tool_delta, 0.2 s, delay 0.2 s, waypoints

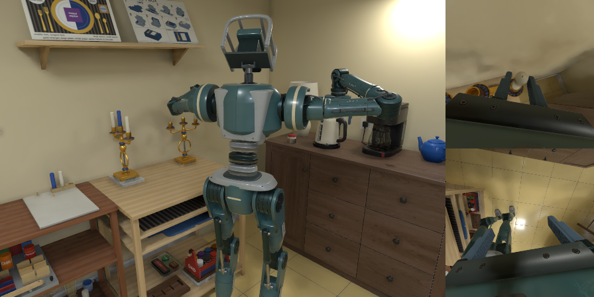R 530 287 1398, 0 100 0, 89 0 -45, 110. L -199 335 2093, -19 71 67, 96 1 26, 33. Base. Camera 696, 0 28 96, 100 2 0

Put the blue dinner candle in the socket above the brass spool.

R500500500500500500500 L522499476499501499500 B500500500
